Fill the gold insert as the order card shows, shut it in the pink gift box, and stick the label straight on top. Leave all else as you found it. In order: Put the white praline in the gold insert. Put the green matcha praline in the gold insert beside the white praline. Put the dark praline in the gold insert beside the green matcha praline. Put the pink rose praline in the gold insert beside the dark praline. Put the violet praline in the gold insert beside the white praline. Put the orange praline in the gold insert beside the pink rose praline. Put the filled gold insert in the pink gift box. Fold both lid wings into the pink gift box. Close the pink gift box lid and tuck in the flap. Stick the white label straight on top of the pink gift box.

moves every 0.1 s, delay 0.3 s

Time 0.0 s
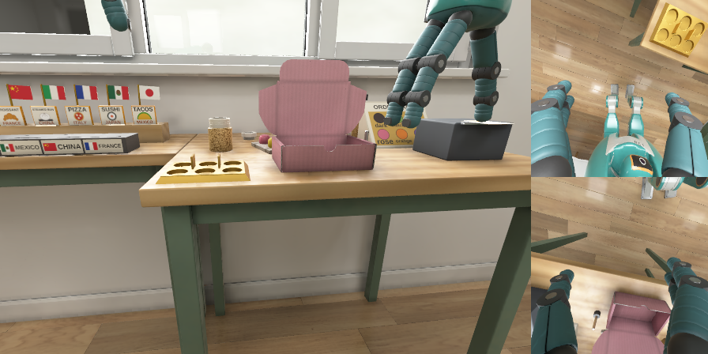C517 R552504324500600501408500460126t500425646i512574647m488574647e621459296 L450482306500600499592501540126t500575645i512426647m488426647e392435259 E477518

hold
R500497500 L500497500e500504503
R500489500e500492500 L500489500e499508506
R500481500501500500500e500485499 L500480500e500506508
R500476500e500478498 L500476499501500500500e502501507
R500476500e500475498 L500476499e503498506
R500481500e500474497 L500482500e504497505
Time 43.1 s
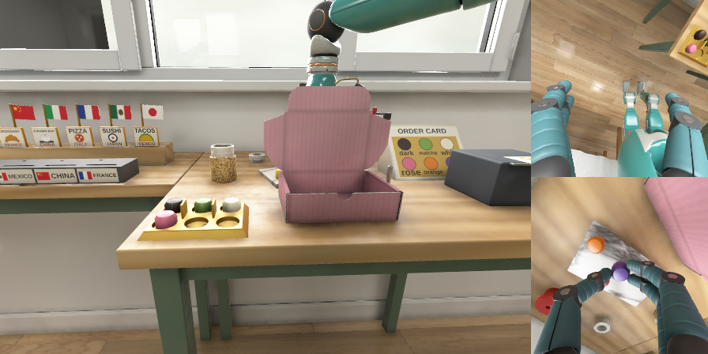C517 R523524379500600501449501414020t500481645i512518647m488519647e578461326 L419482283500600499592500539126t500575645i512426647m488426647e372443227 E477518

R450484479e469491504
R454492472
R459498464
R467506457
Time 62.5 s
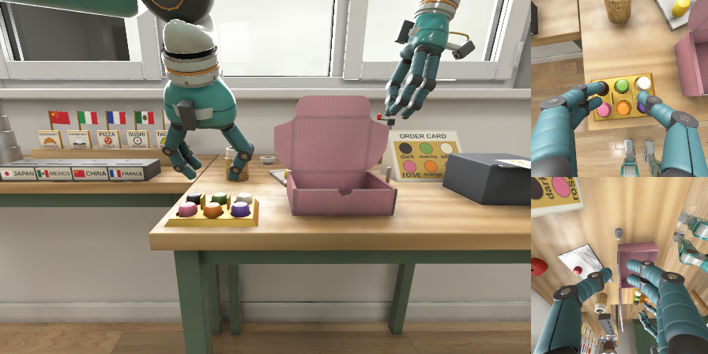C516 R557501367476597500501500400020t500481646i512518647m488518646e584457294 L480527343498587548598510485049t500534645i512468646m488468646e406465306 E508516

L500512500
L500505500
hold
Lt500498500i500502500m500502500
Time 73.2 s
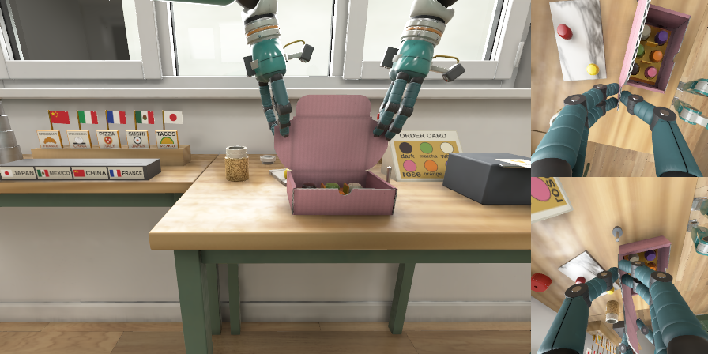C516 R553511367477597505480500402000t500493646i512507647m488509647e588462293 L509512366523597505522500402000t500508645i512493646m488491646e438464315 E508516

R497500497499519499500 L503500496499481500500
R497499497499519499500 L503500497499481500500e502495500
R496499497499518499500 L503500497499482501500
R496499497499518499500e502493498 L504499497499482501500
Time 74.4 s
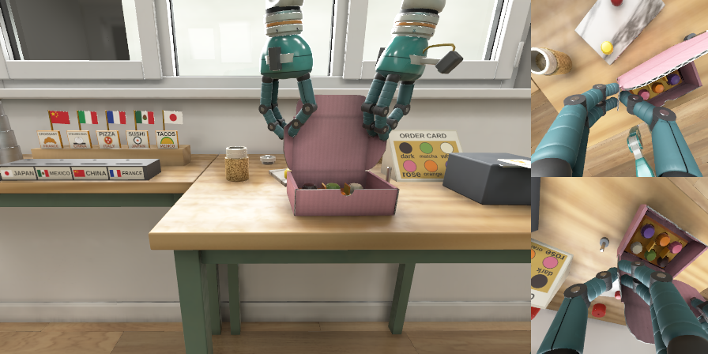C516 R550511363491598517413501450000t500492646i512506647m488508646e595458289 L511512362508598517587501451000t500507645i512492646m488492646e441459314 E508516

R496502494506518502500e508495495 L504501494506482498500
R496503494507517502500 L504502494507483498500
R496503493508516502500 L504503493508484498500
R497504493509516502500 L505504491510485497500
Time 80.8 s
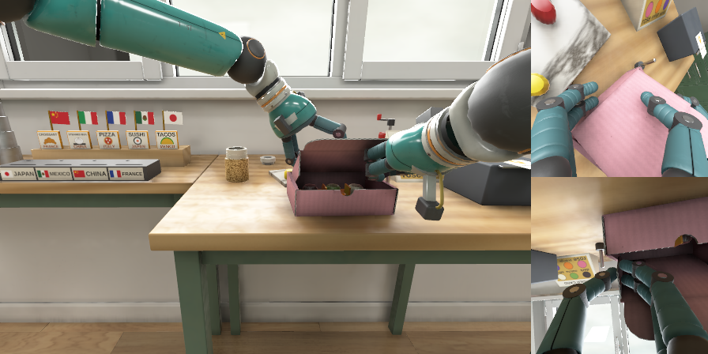C516 R546525347500545590400493504002t500490646i512508647m488509646e615475276 L531528366565575508564450442059t500539645i512462647m488462646e434471314 E508516

Rt500498500i500502500
hold
R500499499t500501500
R500495491m500500501
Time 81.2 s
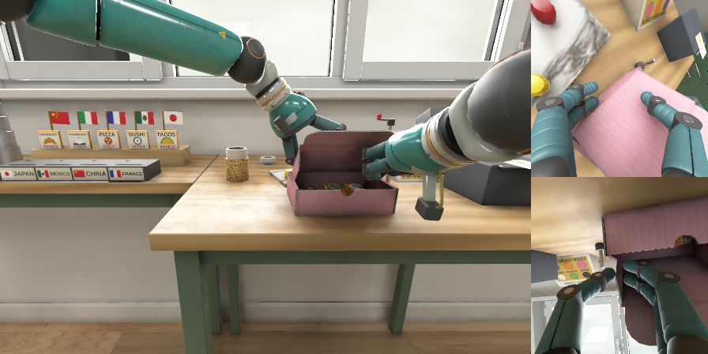C516 R546526347500545590400493504012t500485645i512514646m488513646e615475276 L531528366565575508564450442059t500539645i512462647m488462646e434471314 E508516

R499490480
R497483468498499500500
R494477460495499499500t500504500i500495500m500496500
R485471463491498498500t500505500i500494500m500494500e498474504
R475469474488496497500t500505500i500494500
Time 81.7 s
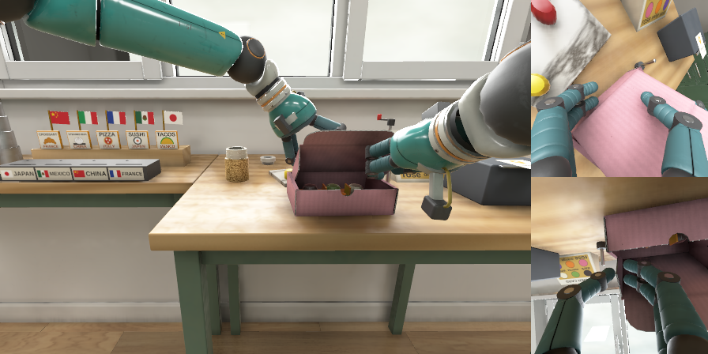C516 R546523343500545590400493504011t500485645i512514647m488514647e616474274 L531528366565575508564450442059t500539645i512462647m488462646e434471314 E508516

R466469494487495497500t500505500i500494500m500494500
R462471510487496497500t500505500i500495500m500495500
R468478514490497498500t500502499i500497499m500498499
R478486510494498499500t500505498i500495498m500495498
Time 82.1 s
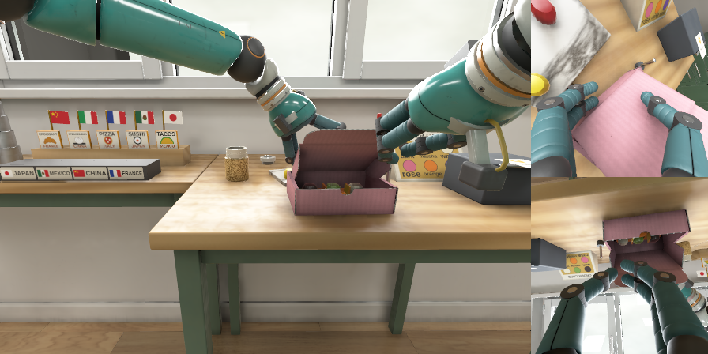C516 R541512328498555584400496501002t500490645i512509647m488509647e615465276 L531527366565575508564450442060t500539645i512462647m488462646e434470315 E508516

R489493506497499500500t500506497i500494497m500494497 L500500500
R496497503
R499499501t500502499i500498499m500498499
Rt500502500
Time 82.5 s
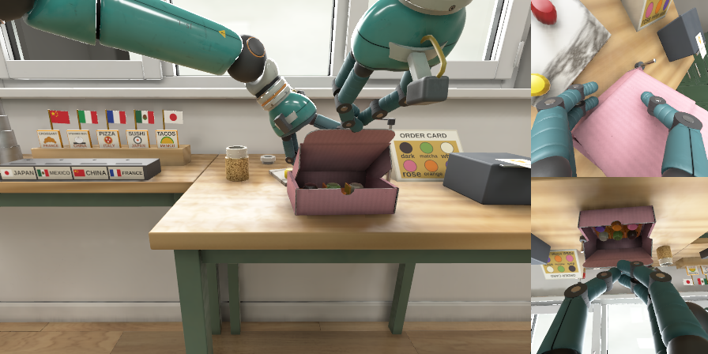C516 R528503332497566575400500496000t500494645i512504646m488505646e605457284 L531527366565575508564450442060t500539645i512462647m488462646e435470314 E508516

hold
Rm500498500
R501501501t500502499
R503502505
R504504509500499500500m500498499
R504505510 L500500500499499500500t500501500
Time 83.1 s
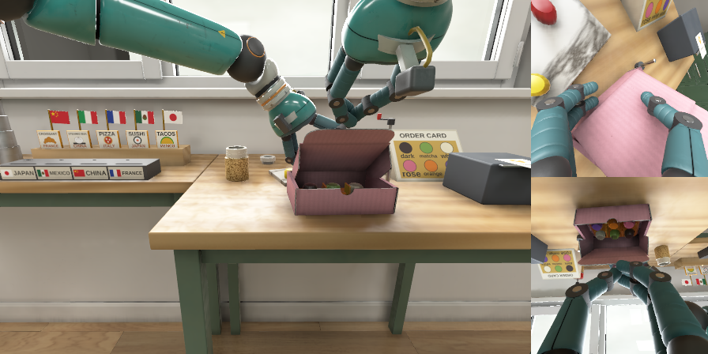C516 R527502333497567575400500496000t500495645i512504646m488504646e603456284 L531527366565575508564450442060t500539645i512462647m488462646e434470314 E508516

R502506509 L500500499
R500506508m500498499e499501501
R500506506
R500508501t500503499i500497499m500497499
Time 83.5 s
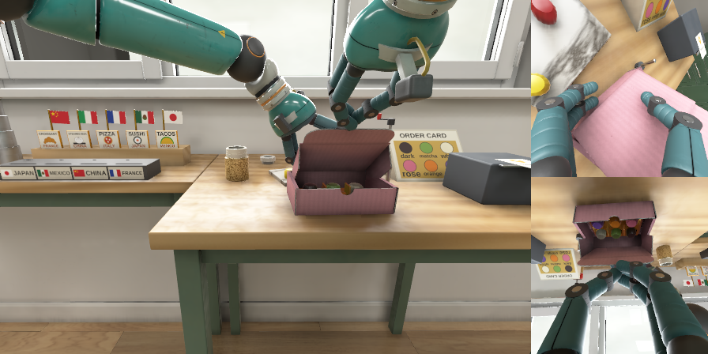C516 R528504336496567574400500495000t500494645i512504646m488504646e605457284 L531527366565575508565450443060t500539645i512462647m488462646e434470314 E508516

R501511497t500505498i500495498m500495498 L501501499499500500500
R501513496 Lm500502500
R500514496 Lt500499500m500503500
R500515498
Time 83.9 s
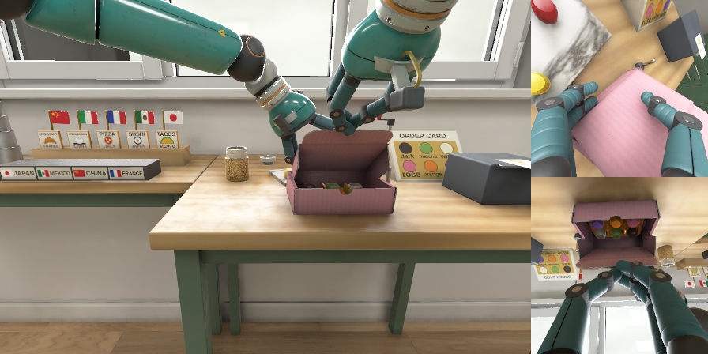C516 R528506338496566575400500495000t500495644i512504646m488504646e604458284 L530527366565575508565450443061t500539645i512462647m488460647e434470315 E508516

R500516500 L500501499m500504500
R500516503 Lm500506500
R500515505
R500514507500500500500 Lm500509500
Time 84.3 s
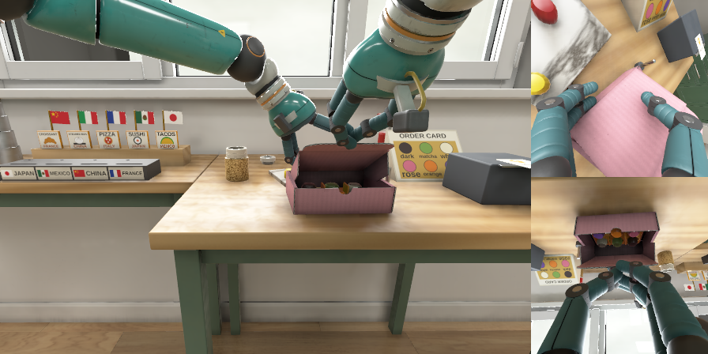C516 R528510335496567575400500495000t500496644i512503646m488503646e605461284 L530527366565575508565450443062t500539645i512462647m488459647e434470315 E508516

R500512507 Lm500510500
R499510507 Lm500510500
R499509507 Lm500509499
R500507506 L502501498501502501500m500508499
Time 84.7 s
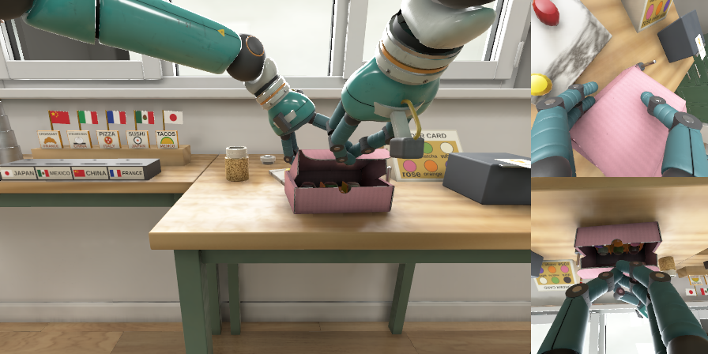C516 R528516336496567574400500495000t500496644i512503646m488503646e604465285 L530527366565575508565450443062t500539645i512462647m488458647e434470314 E508516

R500506503 L502501497503504503500
R501509501m500497499 L502501496504505505500
R501510501 L502502495504506506500
R501511500e498503501 L502503495504506507500t500501500
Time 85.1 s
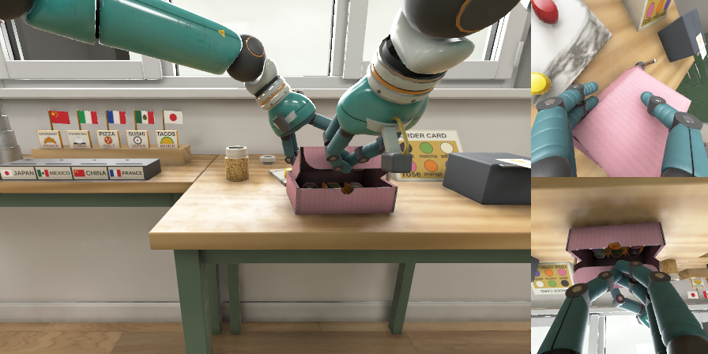C516 R528520338496567574400500495000t500495644i512503646m488502645e604467285 L530527366565576508565451442059t500539645i512462647m488462647e435470314 E508516

R500511499 L502504495503506508500m500505499
R500510499 L502504496504505508500
R501510499 L502504496504505508500m500504499
R501508499t500501500i500498500m500499500 L503505495505504508500
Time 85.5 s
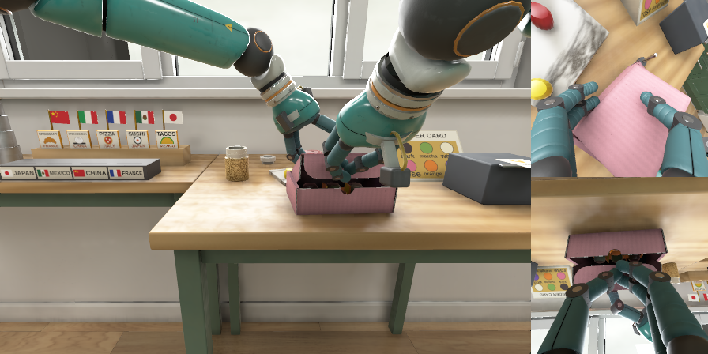C516 R528523338496567574400500495000t500495644i512503646m488502646e603469285 L531527365560580509564459434058t500538645i512462647m488464647e437468315 E508516

R501505499 L502505495506504508500m500502500
R500499496 L502506496507505507500
R500492492i500499499m500499499 L501508496507506507500t500502501
R500487488m500499500 L500508496507506507500m500501500
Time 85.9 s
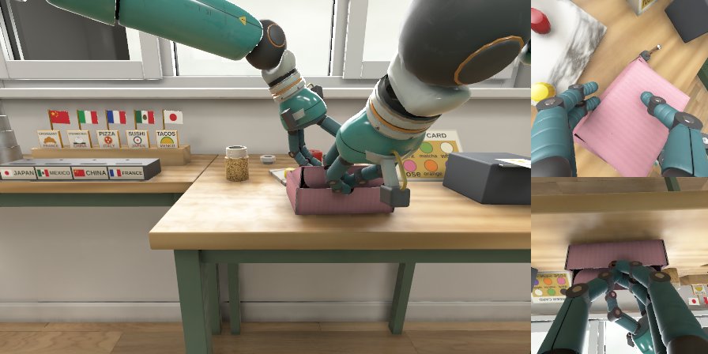C516 R528528337496567574400500495000t500495645i512503646m488503646e603471285 L531528364552585510563470428058t500539645i512462647m488464646e441465315 E508516

R501486485 L501506498506504507500m500499500
R500487487 L501503499503502507500m500497500
R500490490 L501503499501501506500
R500495494 L500502500501501504500m500497500
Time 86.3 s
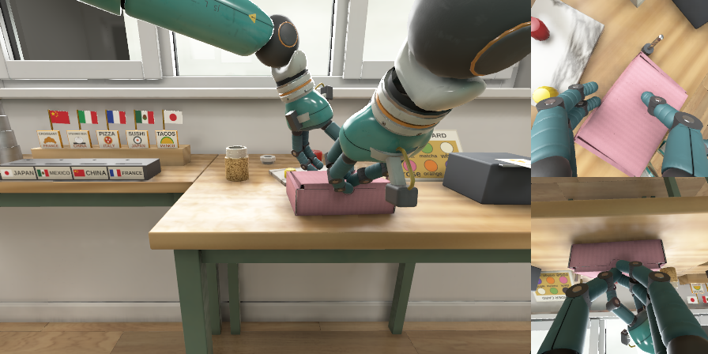C516 R528525334496567574400499495000t500495645i512504647m488503646e604470285 L531530363545588515560483422059t500540646i512462647m488466646e443462315 E508516

R500498497
R500499499 L500503500t500499500
L500503500500500501500
hold
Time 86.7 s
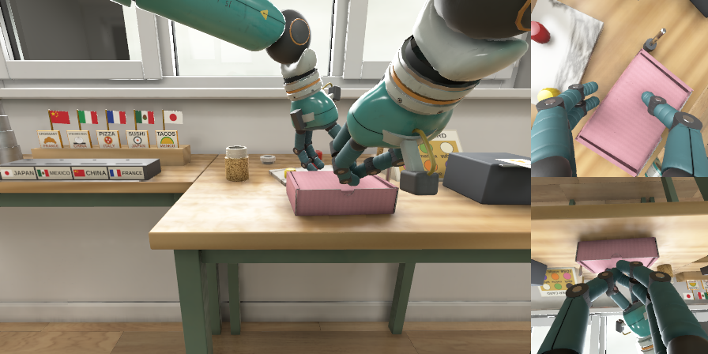C516 R529521329496567574400500495000t500495645i512504646m488503647e605468284 L531530363539591517559490420060t500540646i512462647m488463646e446461315 E508516

hold
Lt500499500
hold
Lt500498500
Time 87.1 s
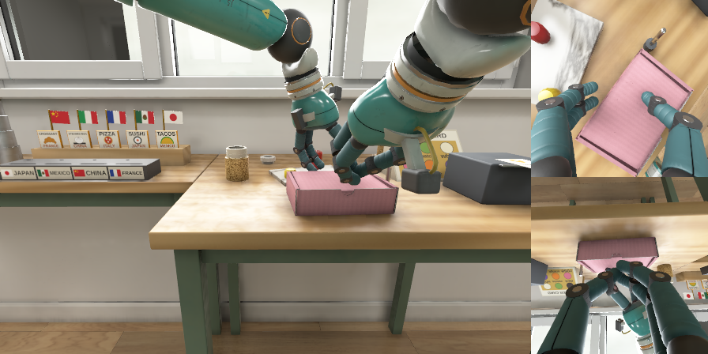C516 R529521329496567574400500495000t500495645i512504646m488503647e605468284 L532530363538591517559490420060t500540646i512462647m488462646e447461315 E508516

hold
hold
hold
hold
hold
hold
hold
Lt500498499
hold
hold
Lt500497500
hold
hold
hold
hold
Lt500498501
hold
hold
hold
hold
hold
hold
hold
hold
hold
Lt500498499
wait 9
Lt500498501
hold
hold
hold
hold
R510500501500504504500 L497495500
R521500501501508509500t500499500i500501500m500501500 L493486500e494487499
R529500500502511512500t500492500i500508500m500509500 L486478499501500499500
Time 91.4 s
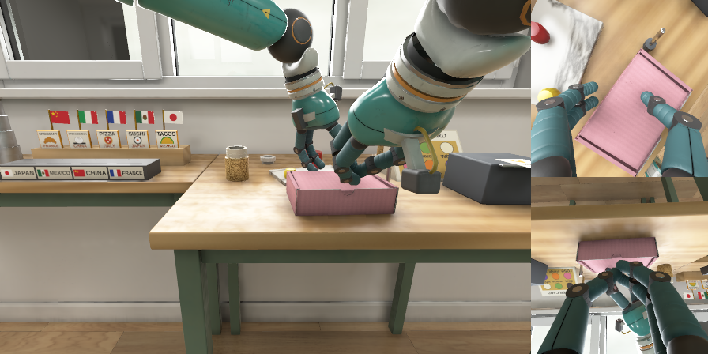C516 R529521329496567574400500495000t500495645i512504646m488503647e605468284 L532530363538591517559490420060t500539646i512462647m488462646e447461315 E508516

R531500500502512513500t500485500i500515500m500515500 L477478496502499496500t500501499
R532500500501512514500t500485500i500515500m500515500 L464482494502498493500
R532499501501512514500e526497471 L456485493502498491500
R533500501502512514500e524495470 L452487493503498490500t500501500
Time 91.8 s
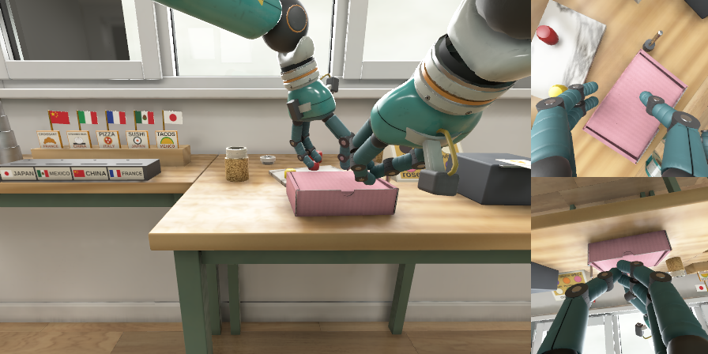C516 R536521329496566575401488505000t500493645i512505646m488505647e612469279 L528525363538591518559491420058t500537646i512462647m488462646e443457314 E508516

R532500500502512514500 L452488492503497490500
R532500500502513515500m500501500 L452488492503497490500
R532500501502513515500 L456490492503498491500
R532500501501512514500 L466492495502499493500e464499479
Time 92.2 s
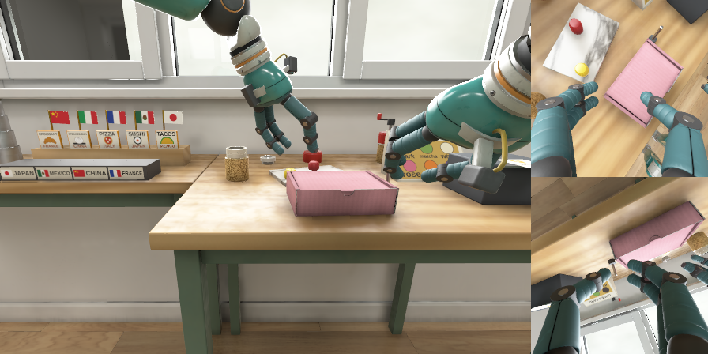C516 R549521330496564577408468522024t500479645i512520646m488519647e623468266 L511518360548585523560487421059t500539645i512462647m488462646e419452310 E508516

R533499501501512514500 L477494497501499495500
R533499500502513514500 L488497498
R533500500502513514500
R533500500502512514500
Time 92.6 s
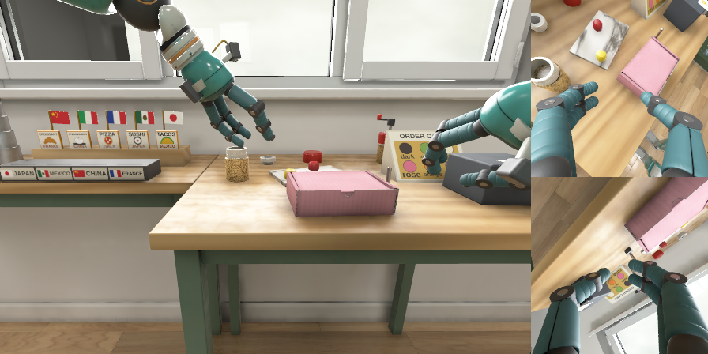C516 R563521330497562579423449537025t500478645i512520646m488520647e631467253 L493513357558576528561482423060t500539645i512462647m488462646e398452300 E508516

R533500501502512514500
R532499501502512514500
R531499500501512514500
R533499500501513515500
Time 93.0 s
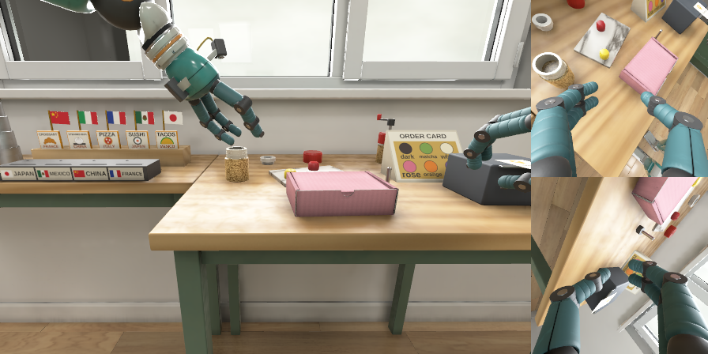C516 R577521331498560580444433549025t500478645i512520646m488520647e635463241 L490513357560575529561481423060t500539645i512462647m488462646e395452298 E508516

R532499500502513515500
R532499500502512514500
R531499501502512513500
R527499501501510512500
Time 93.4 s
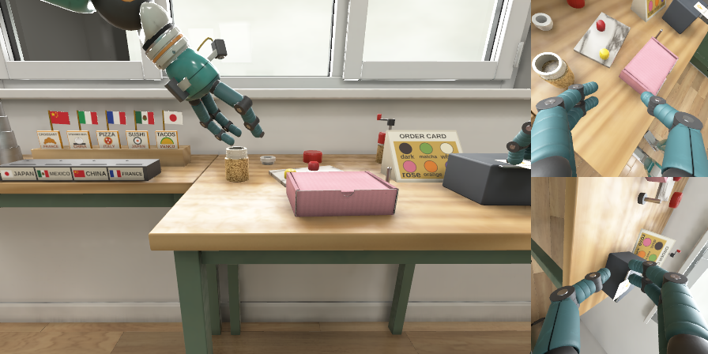C516 R591521331500559581469423556025t500478645i512520646m488520647e637458232 L490513357560575529561481423060t500539645i512462647m488462646e395452298 E508516

R521500500501508510500
R513500500501505505500
R505501500500502502500
hold
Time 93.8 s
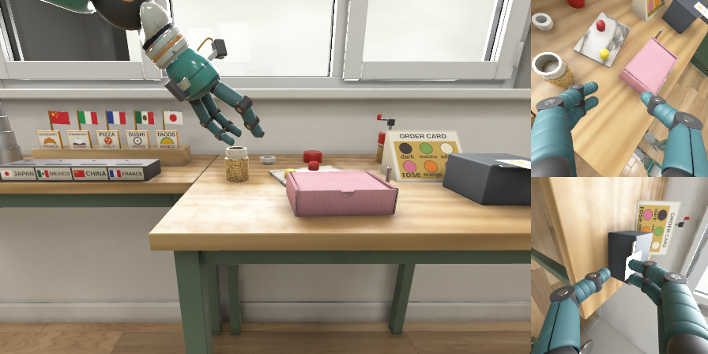C516 R603520332502558582495418558025t500478645i512520646m488520647e637454226 L490513357560575529561481423060t500539645i512462647m488462646e395452298 E508516

hold
R501503509
R501506519
R500507523500499500500
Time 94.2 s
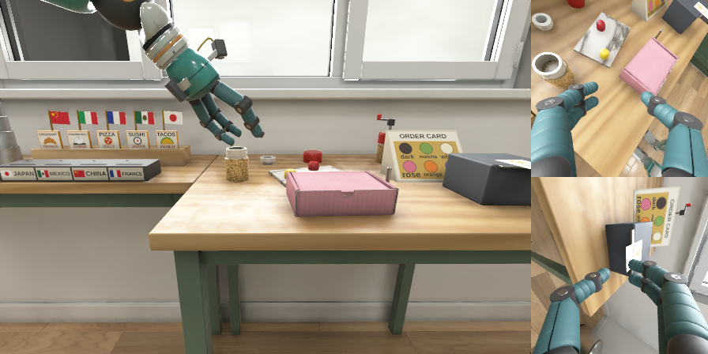C516 R607521332503558582502418558025t500478645i512520646m488520647e637453225 L490513357560575529561481423060t500539645i512462647m488462646e395452298 E508516

R501505523
R501503521e498508517
R500502518
R500501511
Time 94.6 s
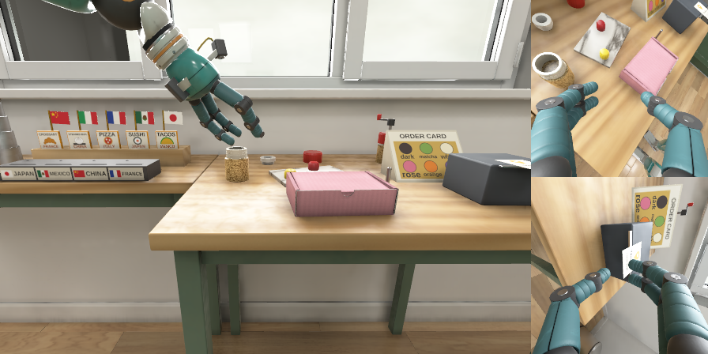C516 R607522338503558582502418558025t500478645i512520646m488520647e637457230 L490513357559575529561481423060t500539645i512462647m488462646e395452298 E508516

hold
hold
Rt500503500i500496500m500495500
Rt500504500i500495500
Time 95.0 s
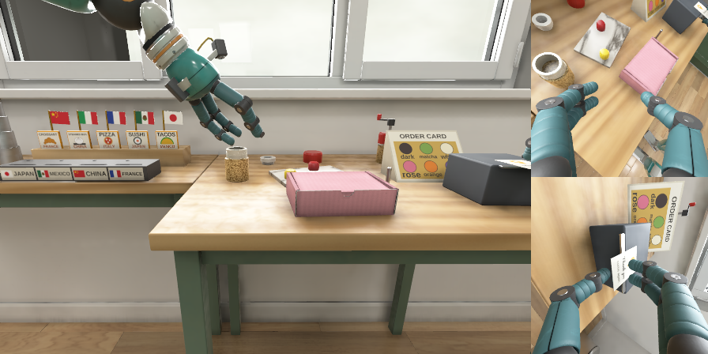C516 R607524345502558582501418558025t500478645i512520646m488520647e637460236 L490513357559575529561481423060t500539645i512462647m488462646e395452298 E508516

Rm500495500
Rt500504501i500495500m500494500
Rt500504501i500495500m500495500
Rt500504500i500495500m500494500
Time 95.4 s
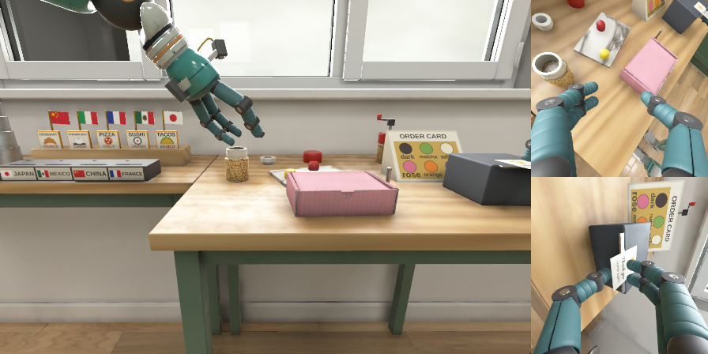C516 R607524346502557582501418557019t500481645i512517646m488517647e637461236 L490513357560575529561481423060t500539645i512462647m488462646e395452298 E508516

Rt500506500i500495500m500494500
Rt500506500i500495500m500494500
Rt500505500i500495500m500494500
Rt500505500i500495500
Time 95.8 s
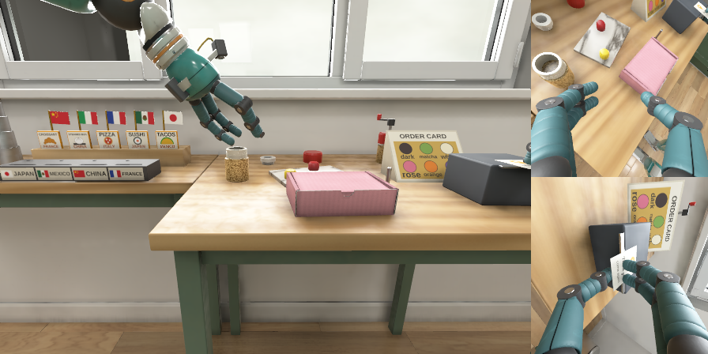C516 R607524346502557582501418557009t500485646i512512647m488511647e637461236 L490513357560575529561481423060t500539645i512462647m488462646e395452298 E508516

Rt500502499i500499499m500498499
Ri500499499m500498498
hold
hold
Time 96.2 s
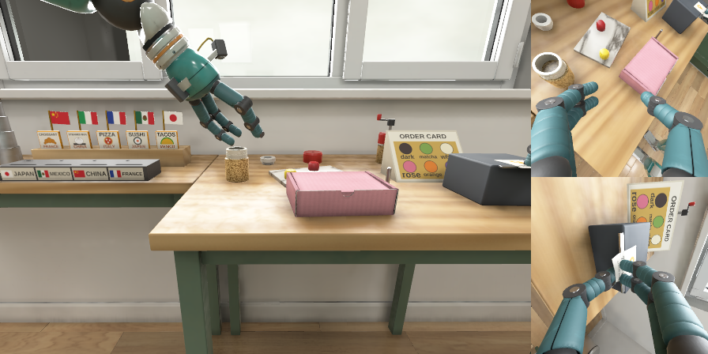C516 R607523346502557582501418557000t500491646i512508647m488506648e637460236 L490513357560575529561481423060t500539645i512462647m488462646e395452298 E508516

hold
R500495499500500501500
R500489499
R499480496t500502499m500499500
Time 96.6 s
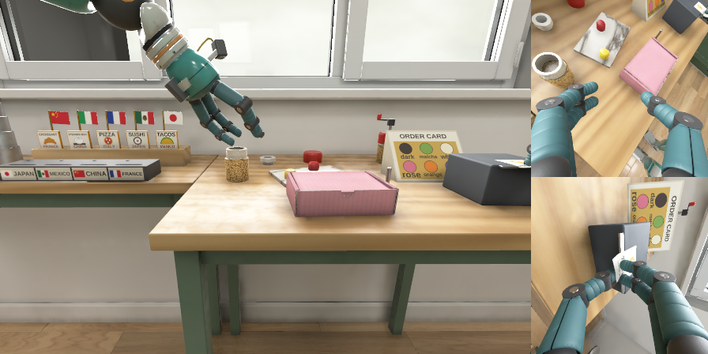C516 R607523346502557582501418557000t500491645i512509647m488506647e637461236 L490513357560575529561481423060t500539645i512462647m488462646e395452298 E508516

R496474494m500499500
R487468497
R478465501499499500500t500501500
R465468504
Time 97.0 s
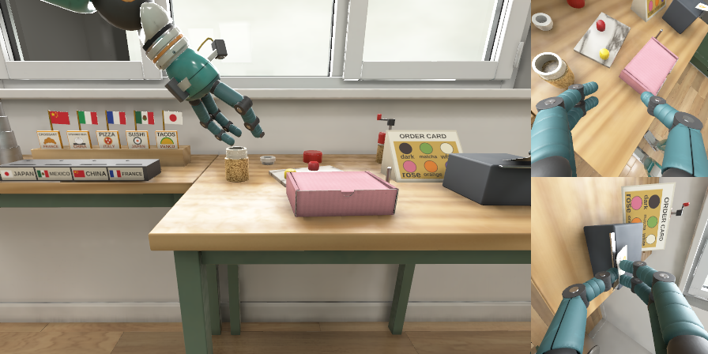C516 R607518344502557582502418557000t500491645i512508646m488505646e637458234 L490513357560575529561481423060t500539645i512462647m488462646e395452298 E508516

R454477506498499500500m500499500
R448489507498498500500i500499500m500498500
R446500507498498500500e489512539
R445508507498498500500m500498499e486514543
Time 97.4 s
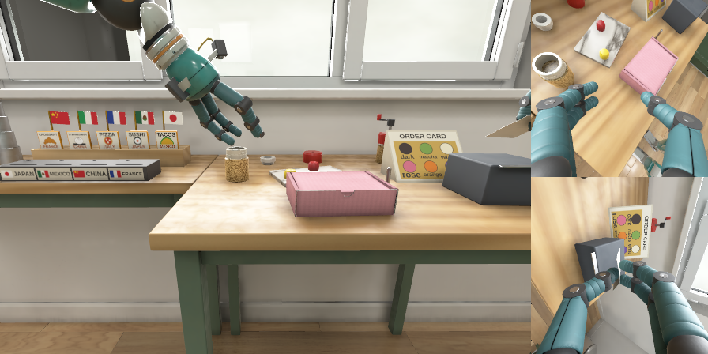C516 R595504345501558581501419558000t500492645i512508646m488505646e636455234 L490513357560575529561481423060t500539645i512462647m488462646e395452298 E508516

R446512507t500502499i500498499e481517545
R446515506498499500500
R447514506498498501500
R446516506498498501500i500499500
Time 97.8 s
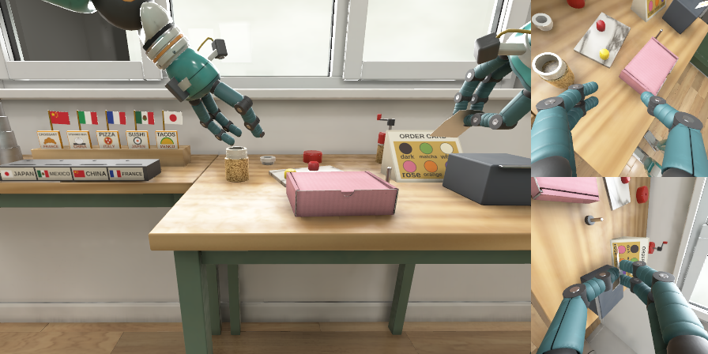C516 R573504347499561580499420561000t500492645i512508647m488505646e632460251 L490513357559575528561481423060t500539645i512462647m488462646e395452298 E508516

R447515506498499500500e468518540
R447515506498499500500e464515538
R450514506499498500500e463515533
R461511504499498500500e472511523
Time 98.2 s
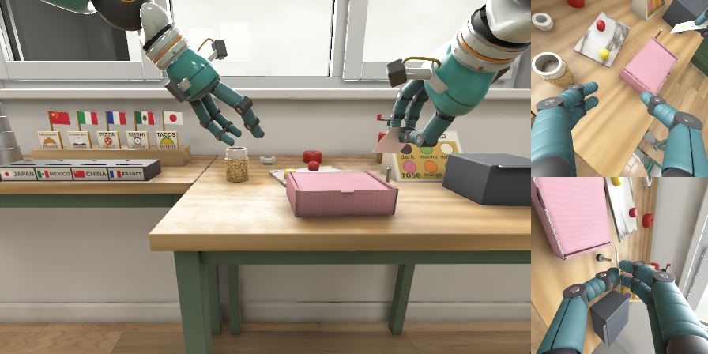C516 R550511349497563578498422563000t500492645i512507646m488505646e621469269 L490513357559575529561481423060t500539645i512462647m488462646e395452298 E508516

R474508502
R487503502
R494502501
hold
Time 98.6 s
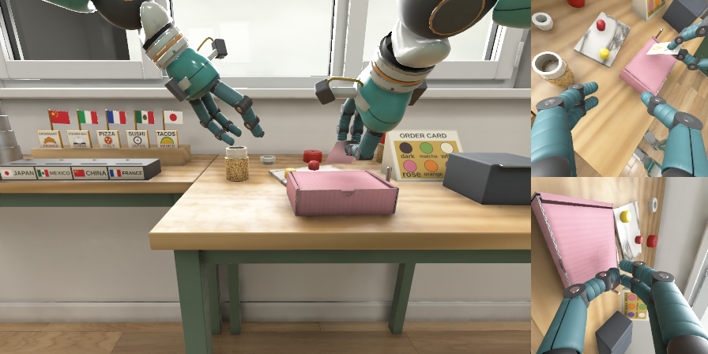C516 R531516351496564576497423564000t500492645i512507647m488505646e606475283 L490513357559575528561481423060t500539645i512462647m488462646e395452298 E508516

hold
hold
R501502505494500498500
R501504510487500497500
R499505509483500497500
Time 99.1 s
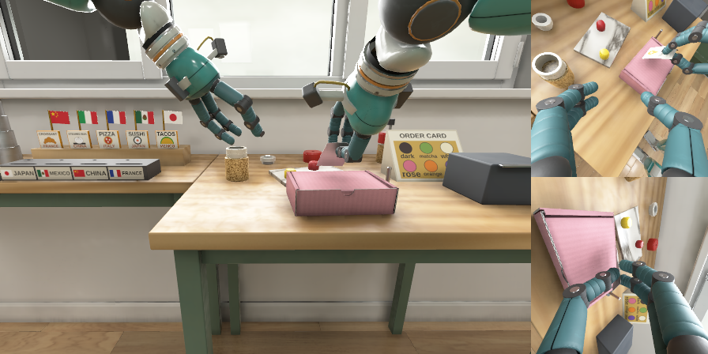C516 R529516351496564576497423564000t500492645i512507647m488505646e603476285 L490512357560575529561481423060t500539645i512462647m488462646e395452298 E508516

R499506505481499499500
R500506500481499500500
R500506497481500500500
R499506497480500500500e485493508
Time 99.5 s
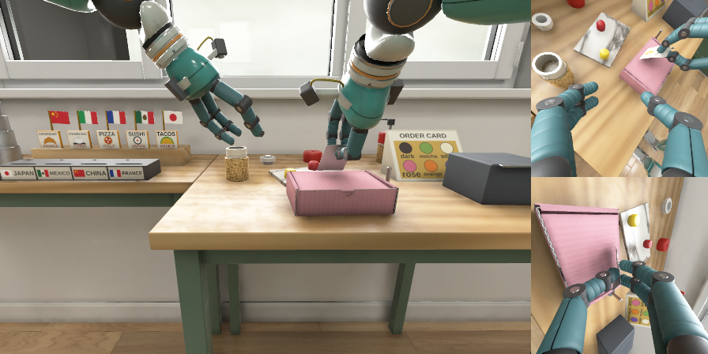C516 R529518354499575566494434575000t500492645i512507647m488505646e600473288 L490512357559575529561481423060t500539645i512462647m488462646e395452298 E508516

R499507497480500500500
R499507497481500501500
R500508496481500501500
R501506497482500500500
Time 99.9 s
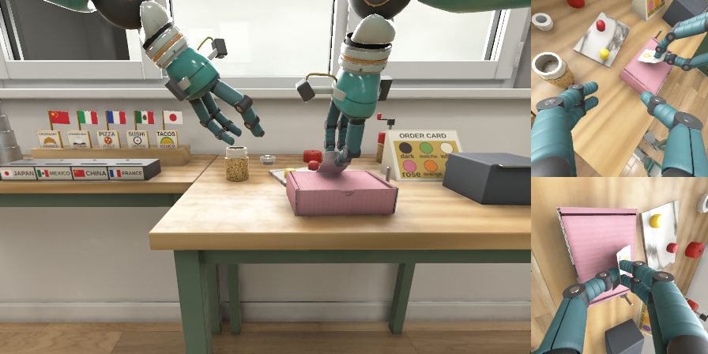C516 R529521353499591541493459591000t500492645i512507647m488505646e594471291 L490512357559575529561481423060t500539645i512462647m488462646e395452298 E508516

R500506498485500500500t500501500
R499503499492500500500m500499500
R500501499497500500500t500499500i500501500m500501500
Rt500498500i500502500m500502500
